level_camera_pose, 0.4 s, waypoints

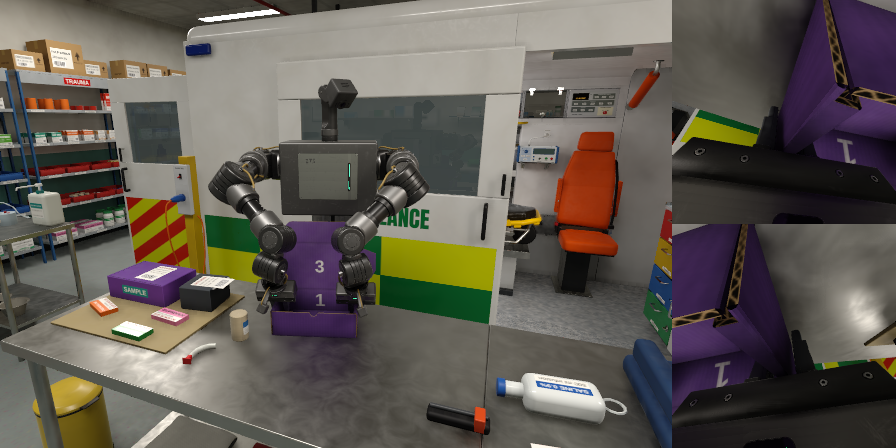R -169 558 1089, 4 85 52, -100 0 8, 22. L 58 560 1072, 4 86 52, -100 0 8, 18. Base. Camera 586, 0 26 97, 100 1 0
R458639522504585552400500508022 L515640518504586552400500508018 B500500500

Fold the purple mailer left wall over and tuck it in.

R458640522504585552400500508029 L515641518505586552400501508028
